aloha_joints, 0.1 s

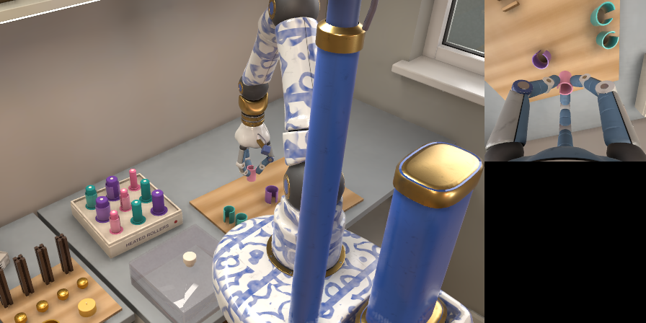R joints 35 33 6 116 -8 31 -60, 417 -207 899, -1 -1 -100, 80 60 -1, 20, tips 0 -18 146, 15 9 146, -16 9 146. Torso joints 587. Base. Camera -419 674 1750, 58 -59 -56, -70 -71 2
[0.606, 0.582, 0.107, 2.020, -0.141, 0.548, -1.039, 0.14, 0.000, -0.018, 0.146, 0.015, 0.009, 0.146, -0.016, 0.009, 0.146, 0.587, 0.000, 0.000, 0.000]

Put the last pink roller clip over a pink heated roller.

[0.492, 0.603, 0.133, 1.941, -0.147, 0.607, -0.974, 0.04, 0.000, -0.008, 0.141, 0.003, 0.003, 0.140, -0.003, 0.001, 0.139, 0.587, 0.000, 0.000, 0.000]
